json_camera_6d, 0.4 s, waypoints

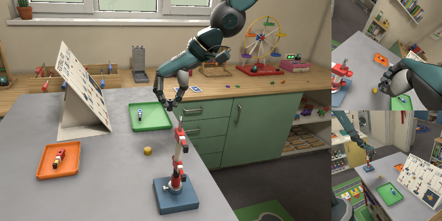R 12 -23 587, -5 88 47, -99 -10 9, 7, tips 15 36 124, 24 57 125, 7 58 125. Base. Camera 1282, 4 -88 -47
{"arm": {"position": [0.012, -0.023, 0.587], "rotation": [-0.122, 0.464, -0.878, -0.991, -0.099, 0.086], "gripper": 0.007, "thumb": [0.015, 0.036, 0.124], "index": [0.024, 0.057, 0.125], "middle": [0.007, 0.058, 0.125]}, "base": [0.000, 0.000, 0.000]}

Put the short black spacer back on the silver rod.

{"arm": {"position": [0.025, -0.060, 0.510], "rotation": [-0.033, 0.471, -0.882, -0.999, -0.047, 0.012], "gripper": 0.000, "thumb": [0.017, 0.047, 0.121], "index": [0.022, 0.051, 0.123], "middle": [0.006, 0.052, 0.123]}, "base": [0.000, 0.000, -0.001]}
